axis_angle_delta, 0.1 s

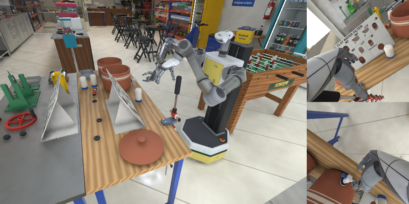R 633 -339 859, 100 2 0, 0 0 -100, 25, tips 14 22 134, 17 80 135, 7 47 80, -11 43 72. L 657 149 1055, 0 0 -100, -100 0 0, 104, tips 9 10 133, 25 -112 135, 6 -113 135, -11 -113 131. Base. Camera 1101 976 1481, -34 -77 -54, -92 38 4

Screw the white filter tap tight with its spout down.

right position: 0.0 0.1 -0.8; rotation: -0.34 0.94 0.03 0.2; gripper: 2.5; thumb: 0.0 0.0 0.0; index: 0.0 0.0 0.0; middle: -0.1 0.0 0.0; ring: 0.0 0.0 0.0
left position: 0.0 0.0 0.0
base: 0.0 0.0 0.0
